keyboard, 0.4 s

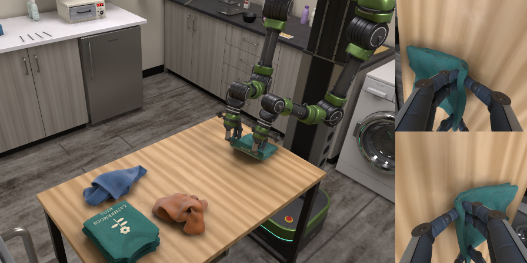R 213 961 1379, 19 98 10, 62 -20 76, 3, tips 0 -11 145, 12 9 147, -12 9 147. L 312 961 1303, 5 98 21, -58 20 -79, 4, tips 0 11 145, 12 -10 147, -12 -9 148. Base. Camera 1851, 3 56 83, 100 -5 0

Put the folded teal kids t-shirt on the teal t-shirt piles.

R> d10 r38 w13 k3 e1 j3 x3 L> d10 r38 w14 k3 e1 j2 x4
